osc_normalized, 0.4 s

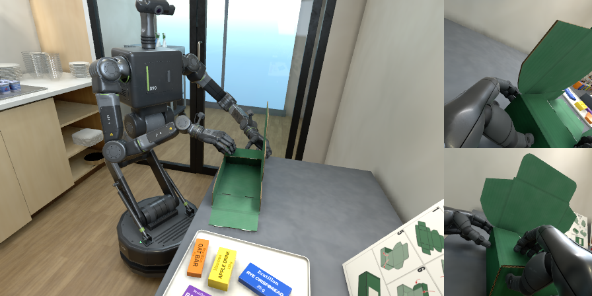R 460 62 82, 46 41 -79, 85 6 53, 43, tips 15 18 124, 21 74 125, 4 78 125, -12 80 121, -28 84 109. L 540 159 64, 27 -91 -32, -96 -29 2, 66, tips 15 -6 124, 23 -87 126, 6 -86 125, -10 -40 66, -21 -39 60. Base. Camera 1058 -705 557, -57 69 -43, 75 66 5

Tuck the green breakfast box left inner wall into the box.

[0.006, -0.033, -0.058, -0.106, 0.318, 0.045, 0.49, 0.000, 0.017, 0.002, 0.000, -0.017, 0.004, -0.002, -0.014, 0.002, 0.004, 0.000, 0.002, 0.000, 0.000, 0.000, 0.010, 0.003, 0.000, 0.003, 0.003, 0.028, -0.27, 0.000, 0.000, 0.000, 0.000, 0.000, 0.000, -0.001, -0.007, 0.003, 0.000, 0.000, 0.000, 0.000, 0.000, 0.000, 0.000, 0.000, 0.000]
